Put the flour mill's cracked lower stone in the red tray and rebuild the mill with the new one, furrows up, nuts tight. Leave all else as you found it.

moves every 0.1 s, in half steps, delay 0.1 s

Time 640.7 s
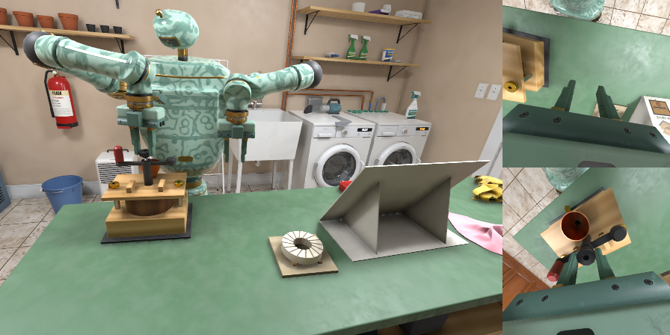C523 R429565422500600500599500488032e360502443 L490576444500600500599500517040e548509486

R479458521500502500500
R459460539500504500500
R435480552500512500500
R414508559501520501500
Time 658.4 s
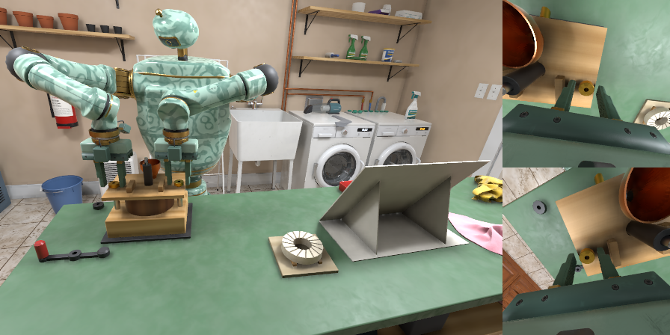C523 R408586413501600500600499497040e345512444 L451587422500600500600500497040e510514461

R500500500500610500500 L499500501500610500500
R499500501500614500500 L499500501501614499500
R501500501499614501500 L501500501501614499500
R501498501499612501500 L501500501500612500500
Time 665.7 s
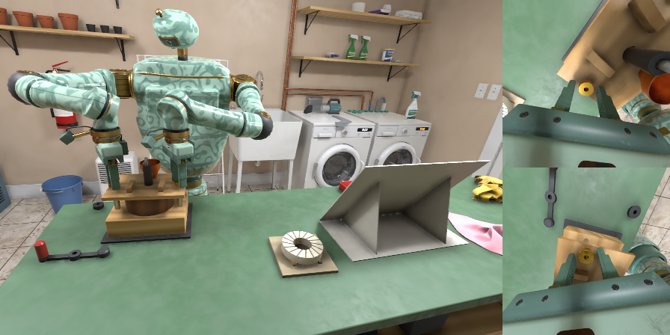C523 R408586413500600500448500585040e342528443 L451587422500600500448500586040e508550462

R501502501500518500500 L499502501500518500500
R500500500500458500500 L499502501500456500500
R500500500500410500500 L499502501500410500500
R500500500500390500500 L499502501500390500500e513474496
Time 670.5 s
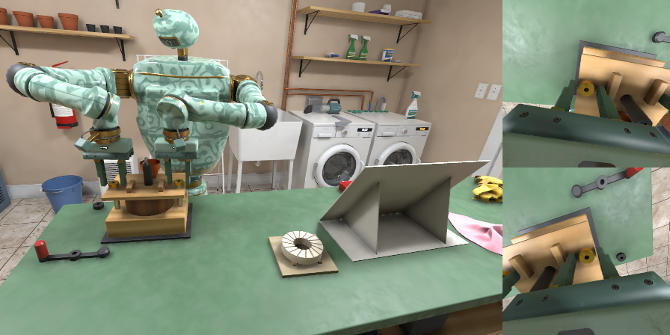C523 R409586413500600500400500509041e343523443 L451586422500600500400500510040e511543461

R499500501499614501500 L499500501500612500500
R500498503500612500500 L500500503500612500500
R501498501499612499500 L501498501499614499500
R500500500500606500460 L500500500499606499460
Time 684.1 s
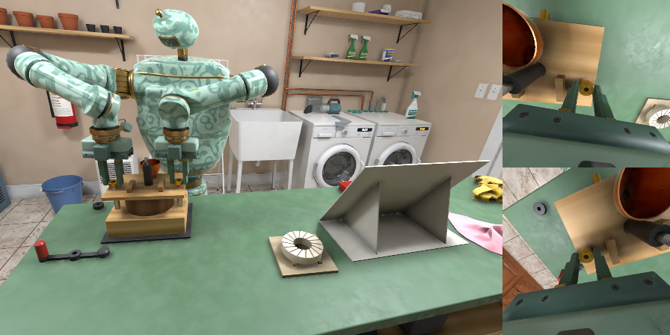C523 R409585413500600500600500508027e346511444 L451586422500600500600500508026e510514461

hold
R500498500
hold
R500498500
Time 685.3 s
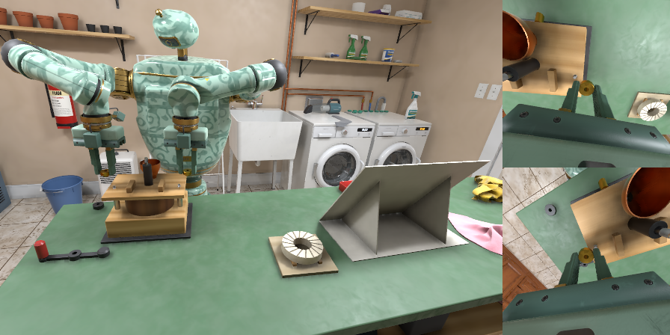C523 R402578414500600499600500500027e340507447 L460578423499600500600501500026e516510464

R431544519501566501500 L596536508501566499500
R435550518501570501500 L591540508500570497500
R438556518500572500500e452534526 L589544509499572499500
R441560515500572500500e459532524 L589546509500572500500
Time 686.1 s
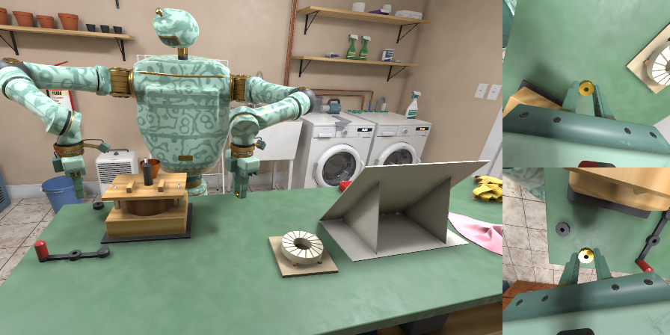C523 R376602421500600501553501415027e320521457 L498597425499600500552500415026e544530478

R469570509497530500500 L582562508499560499500
R480560506497514500500 L572568506500546497500
R492548503 L554570505499526499500
R499534501 L533564504500512500500
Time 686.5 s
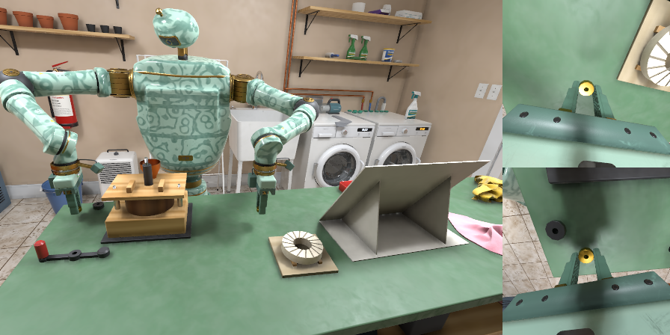C523 R370616422500600500535500406027e317528460 L514610426500600500516501401026e551539486

R500520500500500500500 L514550503
R500510500 L503534500
L499520501
L500510500
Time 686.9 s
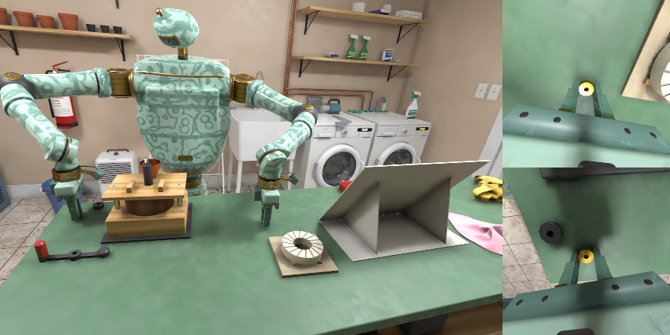C523 R370620422500600500535500406027e318531459 L517620426500600501513501401026e551545487

hold
L500502500
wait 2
R499502501500500500513 L500502500500500500514
hold
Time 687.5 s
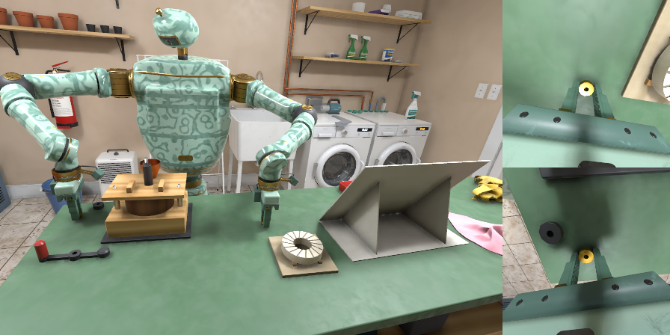C523 R370620422500600500535500406029e318531459 L517621426500600500513500401026e551546488

hold
R501500501
hold
hold
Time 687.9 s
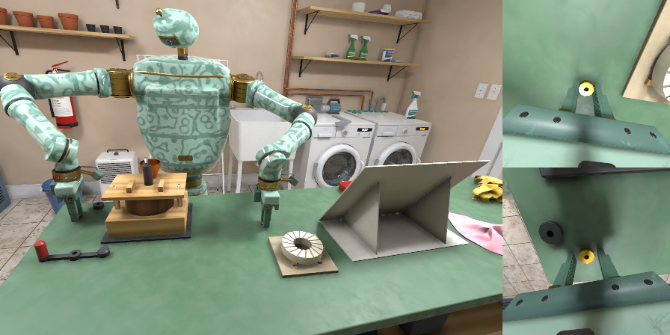C523 R370621422500600500535500406040e318531459 L517621426500600500513500401040e551546488

R500498500 L499500501
hold
R500496500 L499496501
R500490500 L500490500
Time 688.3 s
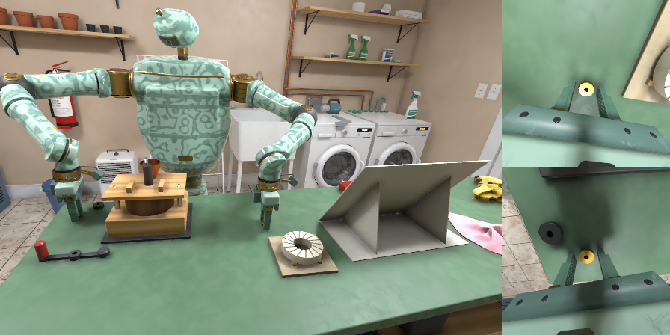C523 R370621422500600500535500406040e318531459 L517621426500600500513500401040e551546487

R500478500 L501478501
R500466503 L500464503
R499452501501508496536 L491450497500500500490
R496442501504524490500 L473438488500502500500
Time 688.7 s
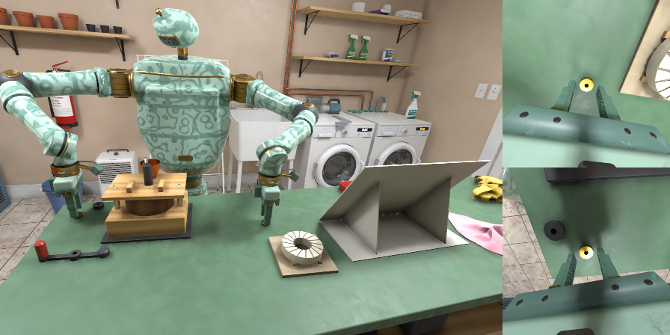C523 R370615422500600500535500406042e317529460 L517616426500600500513500401040e551544488

R493436501505546483500 L449434478500512500500
R494434500504566476500 L429434472500524500500
R494436500500578469500 L419438471500536500500
R494436497497582466500 L415442473500546500500
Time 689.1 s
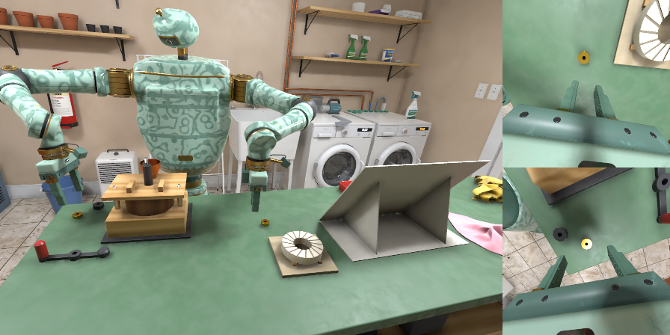C523 R369600422518598497490499401076e308527471 L503601421500600500497500400030e545537480

R494436494493582468500 L413448474500550500500
R493434493487582470500 L411450477500552500500
R491432492483578472500 L409452478500552500500
R489428492481572476500 L409452481500554500500
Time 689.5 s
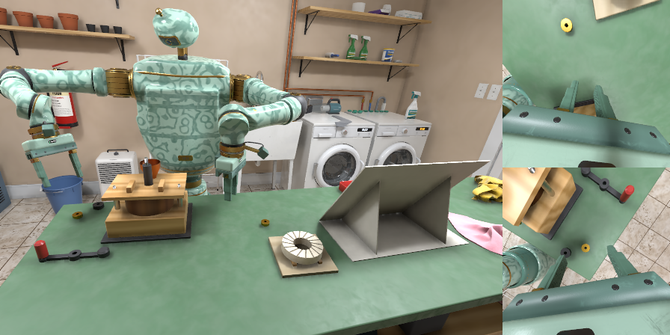C523 R367588421530593477441499419076e301528483 L487591416500600500465500406030e536534472

R487436493484554485500 L407454484500554500500
R489452497493528493500 L407456487499552501500
R493472499 L405458488499552501500
R499488501 L404460490499552499500
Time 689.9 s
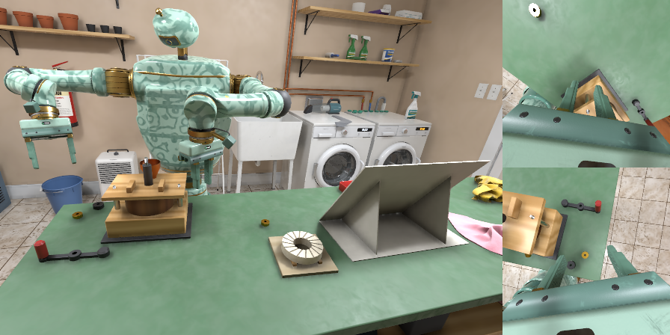C523 R365576420529587460418500442076e297528493 L464581413500600501428500430030e518530462

R500496500 L402462494499552499500
L402464497499552501500
L401468501499550501500
L400472505499544501500
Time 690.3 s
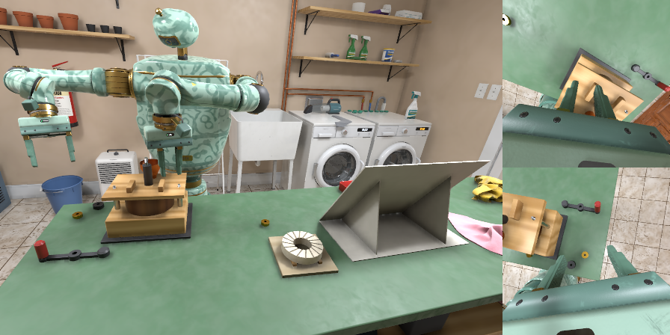C523 R364575420529587460419500442076e297528493 L446574412500600500409500458030e504527459

L397480508499536501500
L400492511499526499500
L415510512499516499500
L445526508499506501500
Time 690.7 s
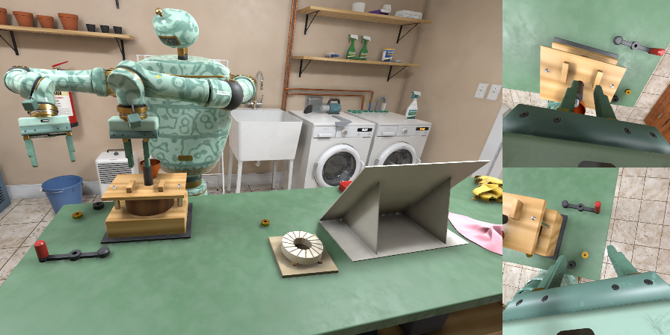C523 R364575420529587460419500442076e297528493 L425571414501600501402501482030e483526458

L473530504
L492518503
L499506501
L500500500
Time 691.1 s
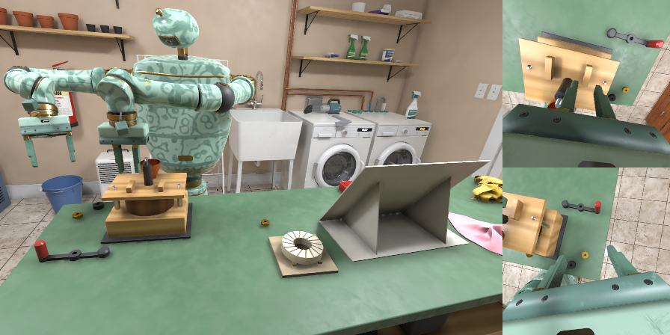C523 R365575419529587460419500442076e297528493 L419576415500600500401500483030e476528459

hold
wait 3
L501514501
L501532501
L500548500e504522499
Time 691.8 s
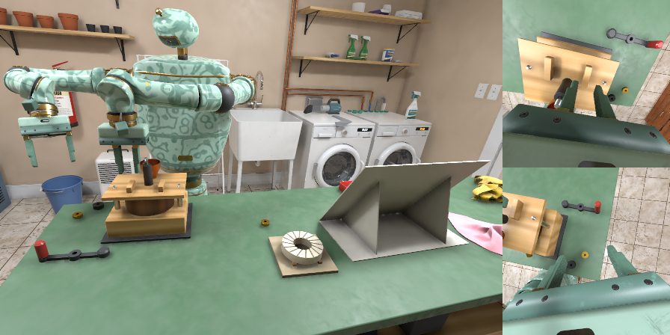C523 R364575420529587460419500442076e297528493 L419577415500600500402500483030e477529459

L501554499
L501540499
L501518501
L500504503
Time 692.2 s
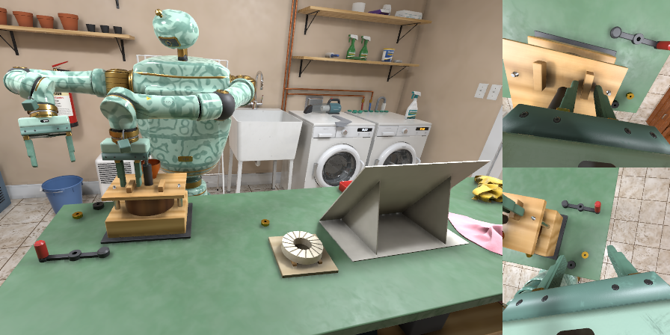C523 R365575419529587460419500442076e297529493 L420587414500600500402500483030e477534459

hold
hold
L500498500500500500470
hold
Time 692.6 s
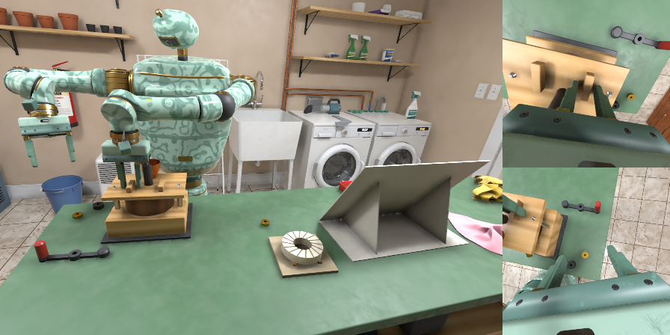C523 R365575419529587460419500442076e297529493 L420588414500600500402500483030e477535459

hold
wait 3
L501488501
L501476501
L501454501
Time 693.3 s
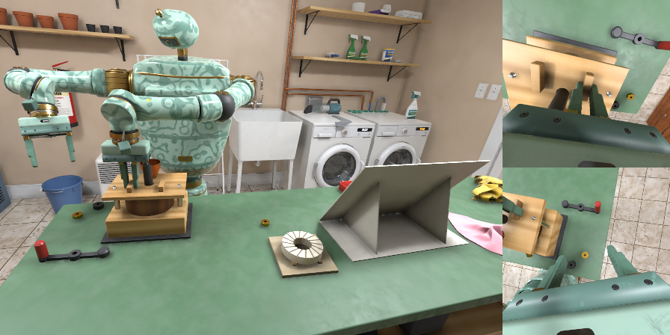C523 R365575419529587460419500442076e297529493 L420587414500600500402500483013e477535459

L500434503
L500420503
L500416503
L500418503
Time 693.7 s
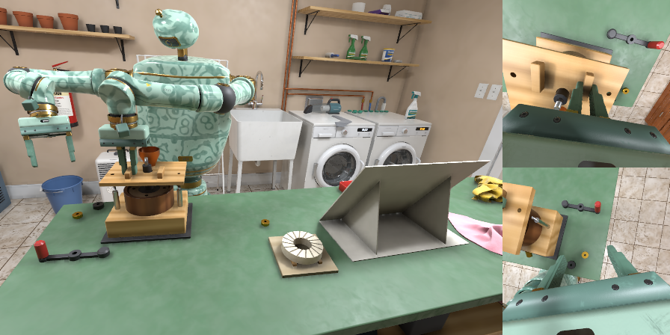C523 R365575419529587460419500442076e297529493 L420575414499600500402499483013e477527459

L504422504
L523432514
L547446526
L577470539
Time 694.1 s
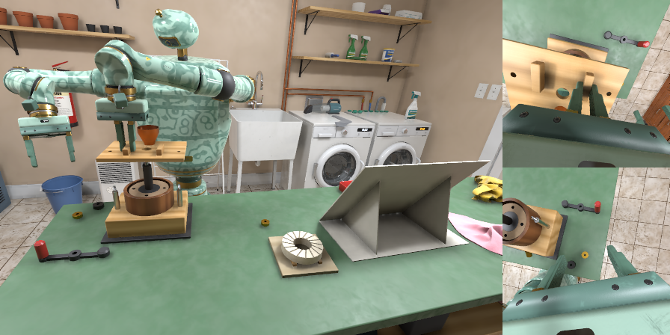C523 R364575419529587460419500442076e297529493 L423558416500600499402499483013e482517459

L597492550
L604514554
L602526556
L601538554
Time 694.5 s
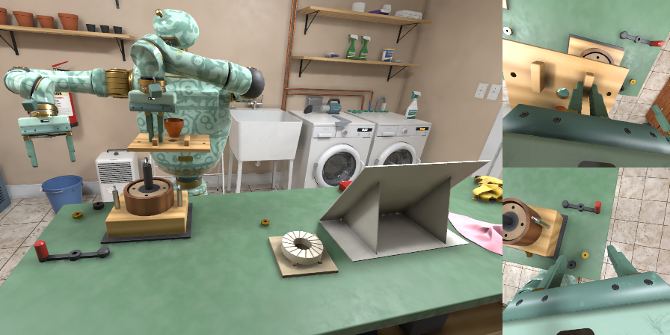C523 R365575419529587460419500442076e297529493 L439556424499600498402499483013e502517459

L597546553
L591558550
L585568547
L577580542
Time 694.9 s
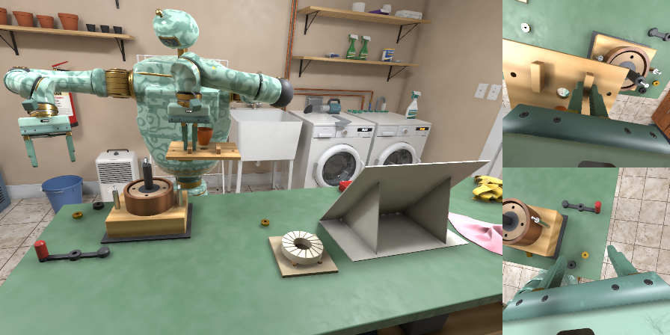C523 R365575420529587460419500442076e297529493 L459566435499600499402499483013e525524465

L570590538
L555598532503500497500
L544604526
L533608518
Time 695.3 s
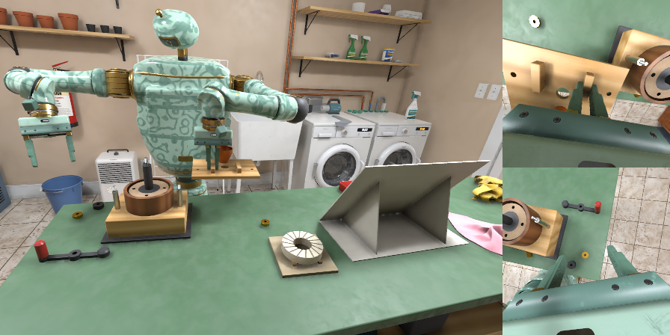C523 R365575420529587460419500442076e297529493 L474585442499600499402499483013e539538474

L524608515
L516600510
L509588506
L503566503
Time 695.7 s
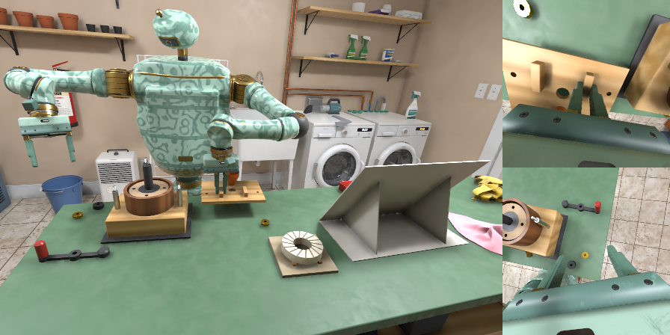C523 R365575420529587460419500442076e297529493 L480610445500600500402500483013e542557482

L500544500
L499526501
L499514501
hold
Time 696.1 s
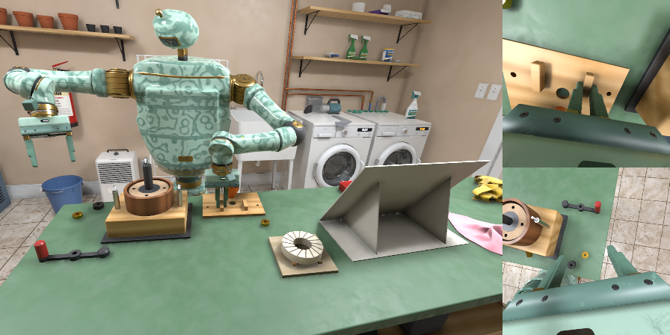C523 R365575419529587460419500442076e297529493 L480619445500600500402500483013e541560484

L500504500
hold
hold
L500506500500500500517
hold
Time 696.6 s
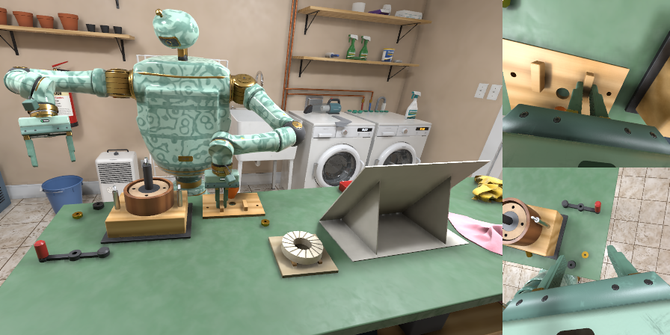C523 R365575420529587460419500442076e297529493 L480619445500600500402500483013e541560484

hold
hold
L500494503
L500488503
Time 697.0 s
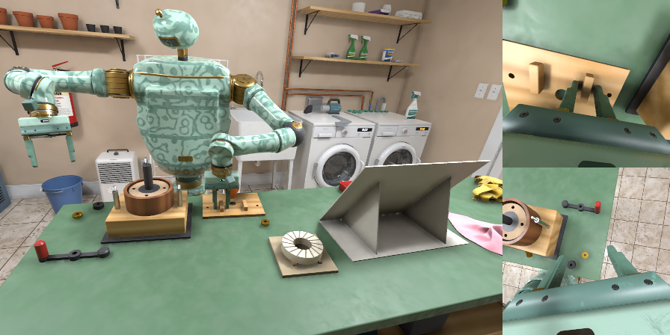C523 R365575420529587460419500442076e297529493 L480620445500600500402500483030e541561484

L501476501
L501460501
L494440497500500500515
L480422492
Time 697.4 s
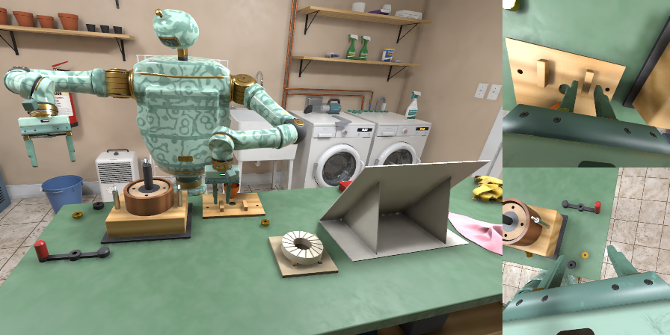C523 R365575420529587460419500442076e297529493 L480613445500600500402500483031e542558483

L465410485
L455408481
L447414476
L442416474
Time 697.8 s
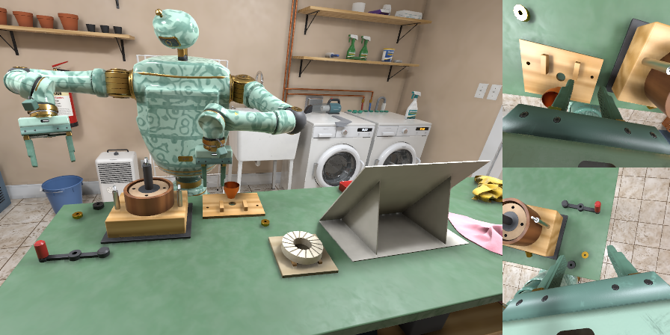C523 R365575420529587460419500442076e297529493 L471593441500600500402500483045e536543473

L436420474e443446455
L435424472
R501500501499500499500 L432426470
L429428470
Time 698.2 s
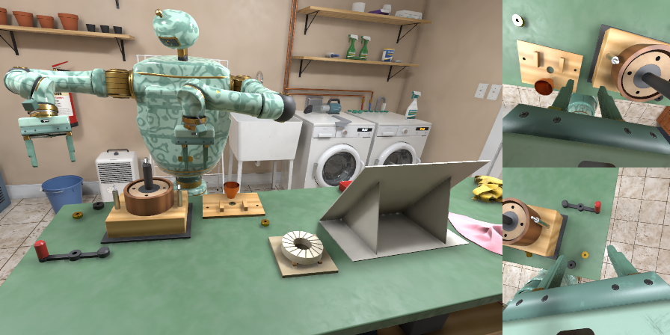C523 R365575419529587460419500442076e297529493 L459578436500600500402500483045e526534466

R499500501 L426434470
R499498501 L423440467
L420450464
L416460463
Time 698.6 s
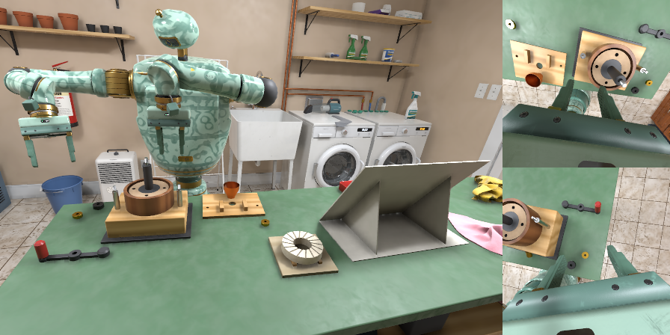C523 R365575420529587460419500442076e297529493 L443565429501600501402501483045e510522460

L428482468
L449508478
L473520488
L490516493
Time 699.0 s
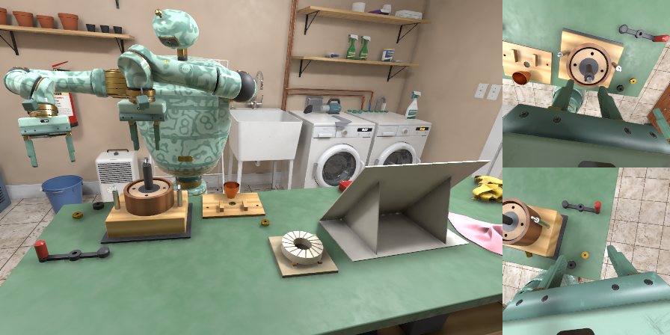C523 R364575420529587459419500442076e297529493 L429563423501600501402501483045e492519458

L499508499
hold
hold
hold
hold
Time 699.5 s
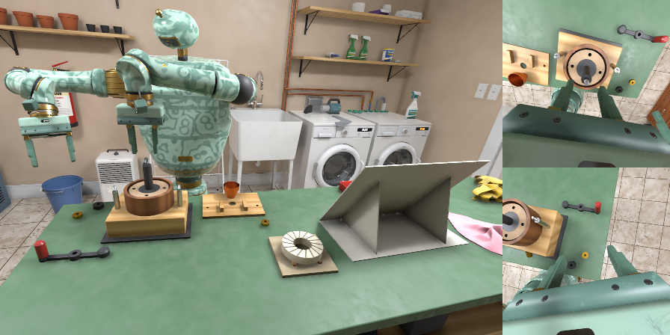C523 R365575420529587459419500442076e297529493 L429564423500600500402500483045e491521458

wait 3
L501510501
L501524501
L501540501
L500552500
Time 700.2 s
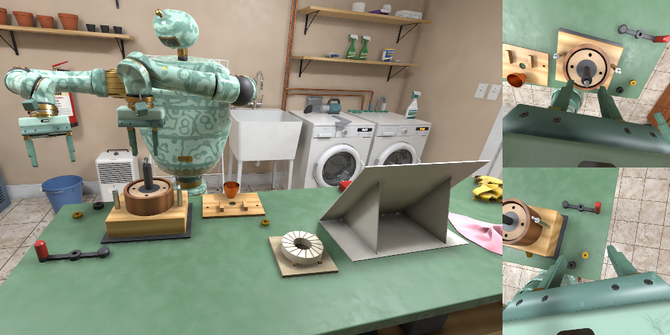C523 R365575420529587459419500442076e297529493 L429567423500600500402500483045e491523458

L500560500
L501560501
L501556501
L501550501
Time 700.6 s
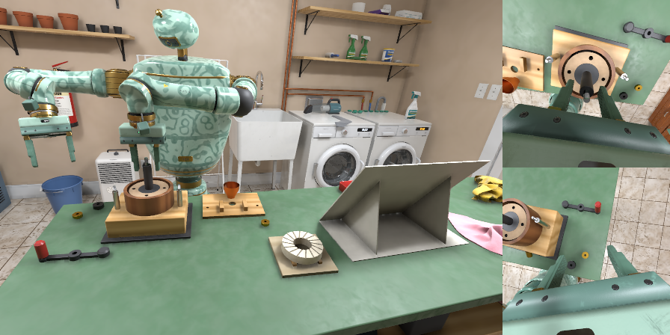C523 R365575420529587459419500442076e297529493 L429579423500600501402500483045e492531457

L500532500
L500514500
hold
hold
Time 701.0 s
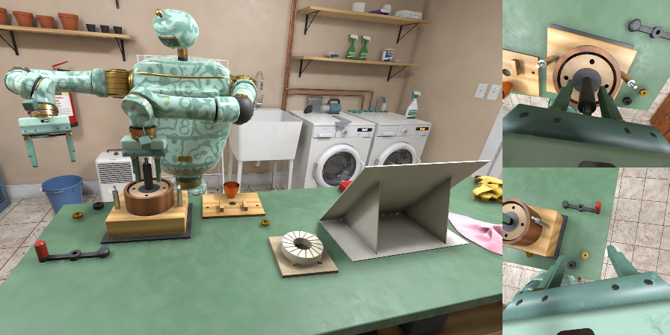C523 R365575420529587459419500442076e297529493 L429586423500600500402500483045e492536458

L501500501499500501460
L501500501499500501460
L500500500500500500466
L501498501
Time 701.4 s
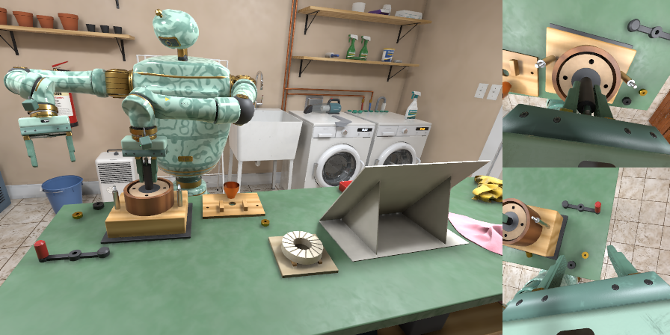C523 R364575420529587459419500442076e297529493 L428586423500600500402500483024e492536458

hold
hold
L501486501
L501472501
L501442501
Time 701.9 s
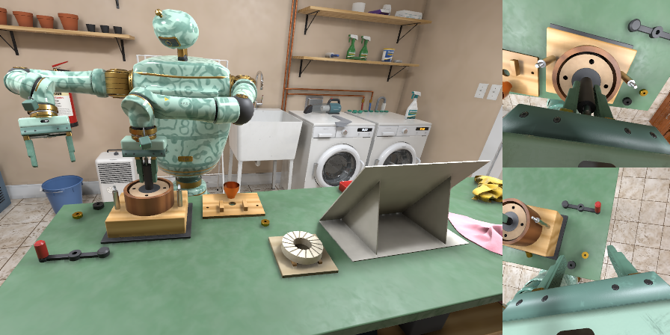C523 R364575420529587460419500442076e297529493 L429586423500600500401500483024e492536458

L501418504
L501402504
L501402501
L501414501
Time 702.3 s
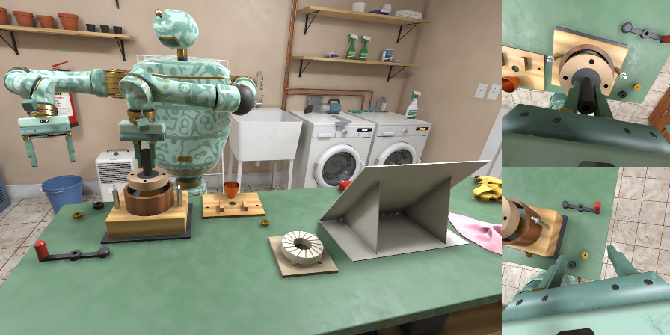C523 R364575419529587460419500442076e297529493 L429570423500600501402500483024e492523458

L500436503
L500462503
L501482501
L501490501
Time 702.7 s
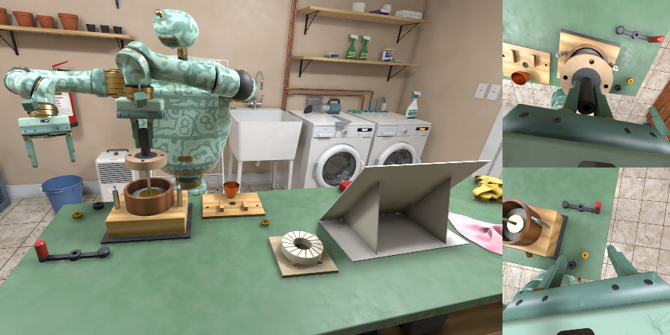C523 R365575420529587460419500442076e297529493 L429560423500600500402500483024e491518458

hold
hold
hold
L503486503
L503474503
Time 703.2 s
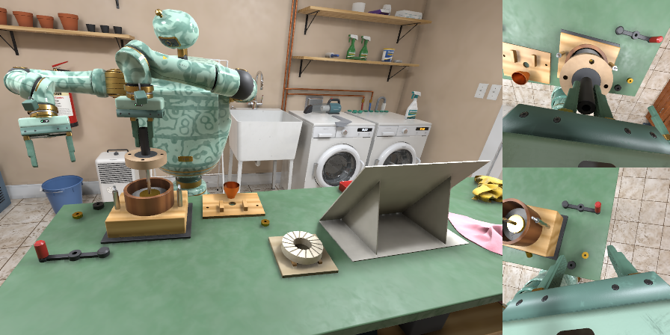C523 R365575420529587460419500442076e297529493 L429560423500600500402500483024e491518458

L503454503
L506440503
L520444500
L541458495
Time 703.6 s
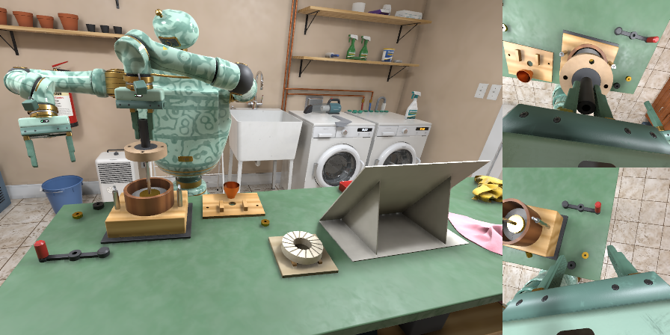C523 R365575420529587459419500442076e297529493 L430551423500600500402500483024e491511459

L572486489
L593510488
L602532488
L599544488
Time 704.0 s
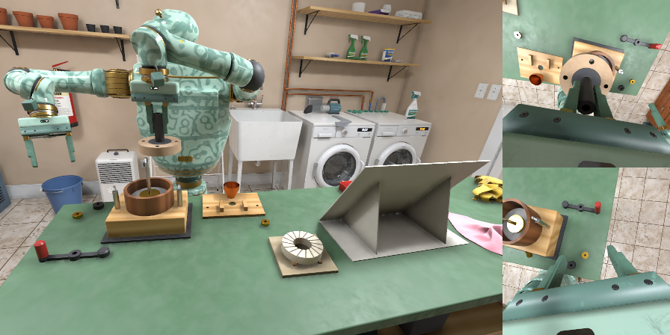C523 R365575419529587460419500442076e297529493 L445551420500600500401500483024e506514460

L593552488
L589556489
L588560491e561564518
L585562491e555566521
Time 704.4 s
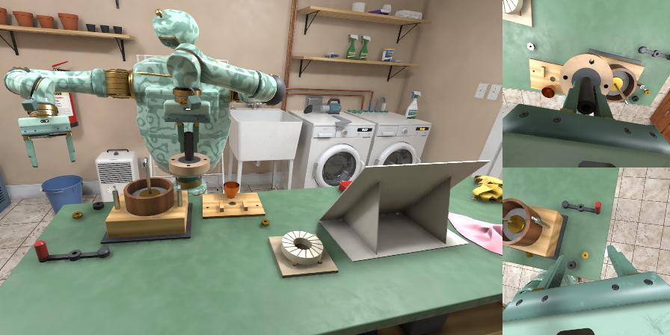C523 R365575419529587460419500442076e297529493 L465563417500600500401500483024e521526463

L579568491e550560524
L575570492
L572572492
L568576494
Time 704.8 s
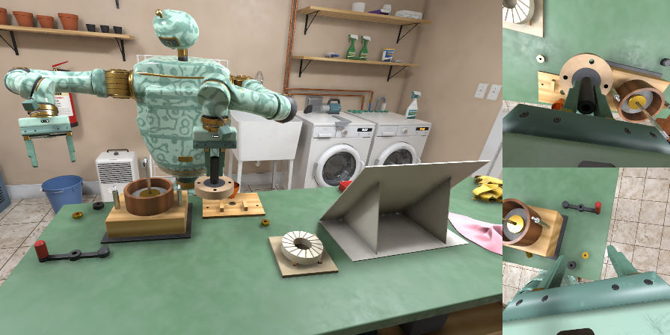C523 R365575419529587460419500442076e297529493 L480577414500600500402500483024e528536467

L562582494
L554586494
L540580497
L523570500
